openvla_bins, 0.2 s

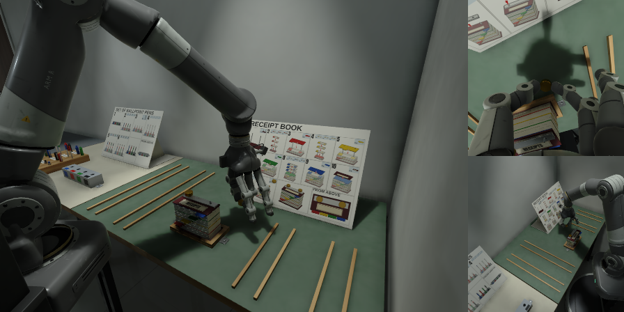R 24 131 713, 5 94 34, 53 27 -81, 19, tips 0 -23 175, 30 96 176, 0 19 177, -30 98 175. Base. Camera 449, -3 -94 -35

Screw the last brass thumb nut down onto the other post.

123 123 123 126 73 109 7 128 128 128 128 128 128 128 128 128 128 127 128 128 128 128
